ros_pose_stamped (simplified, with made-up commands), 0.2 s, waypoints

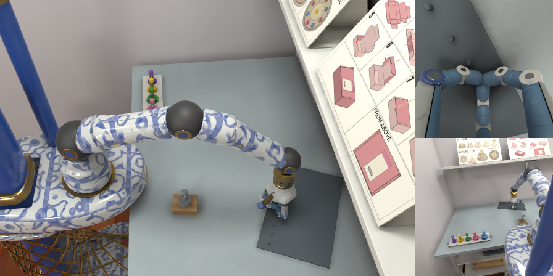R 639 -104 7, 1 0 -100, -12 99 0, 2, tips 0 -10 133, 6 2 132, -9 4 132. Base. Camera 337 -819 1220, 7 65 -76, 99 -10 0
pose: {position: {x: 0.6392, y: -0.1037, z: 0.0065}, orientation: {x: -0.059, y: 0.998, z: -0.001, w: 0.003}}
gripper: {position: 0.0018}
thumb: {thumb_x: 0.0000, thumb_y: -0.0105, thumb_z: 0.1332}
index: {index_x: 0.0060, index_y: 0.0022, index_z: 0.1316}
middle: {middle_x: -0.0090, middle_y: 0.0041, middle_z: 0.1323}
base: {forward: 0.0000, left: 0.0000, turn_left: 0.000}

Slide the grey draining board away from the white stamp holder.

pose: {position: {x: 0.6355, y: -0.1023, z: 0.0202}, orientation: {x: -0.060, y: 0.998, z: -0.001, w: 0.003}}
gripper: {position: 0.0061}
thumb: {thumb_x: 0.0000, thumb_y: -0.0116, thumb_z: 0.1326}
index: {index_x: 0.0089, index_y: 0.0042, index_z: 0.1316}
middle: {middle_x: -0.0106, middle_y: 0.0049, middle_z: 0.1320}
